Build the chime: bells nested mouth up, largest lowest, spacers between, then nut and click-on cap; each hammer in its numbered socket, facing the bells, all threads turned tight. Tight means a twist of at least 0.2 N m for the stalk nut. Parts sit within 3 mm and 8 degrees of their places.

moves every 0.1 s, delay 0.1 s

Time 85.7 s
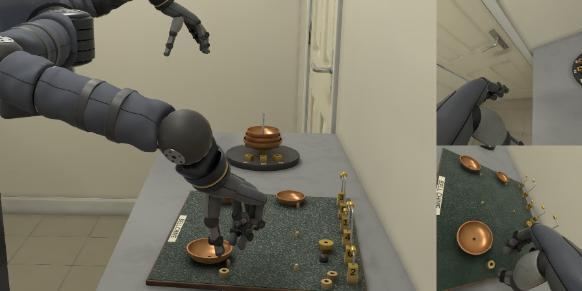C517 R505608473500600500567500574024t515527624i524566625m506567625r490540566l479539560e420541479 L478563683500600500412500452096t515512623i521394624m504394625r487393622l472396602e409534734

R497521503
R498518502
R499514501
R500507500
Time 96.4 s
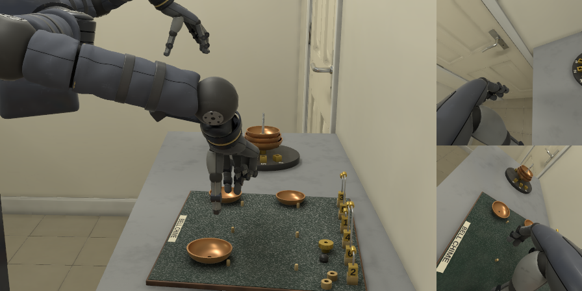C517 R504603508500600501528499596082t515498625i524595625m506595626r490540566l478539560e425533479 L478563683500600500412500453096t515512623i521394624m504394625r487393622l472396602e409534734

R492506460499496500500
R494504472500497500500
R497502486
hold
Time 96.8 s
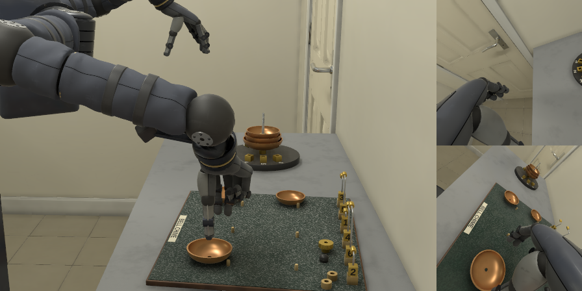C517 R500605491500600501522499598082t515498625i524595625m506595626r490540566l478539560e425535478 L478563683500600500412500452096t515512623i521394624m504394625r487393622l472396602e409534734

R500500500
hold
R499501500
R497508501
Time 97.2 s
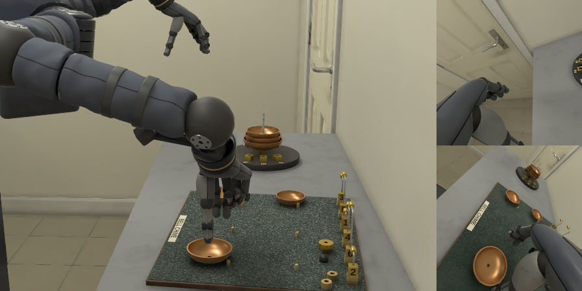C517 R500605490500600500521499598082t515498625i524595625m506595626r490540566l478539560e425536478 L478563683500600500412500452096t515512623i521394624m504394625r487393622l472396602e409534734

R494517501
R494521501
R496520501
R498516501
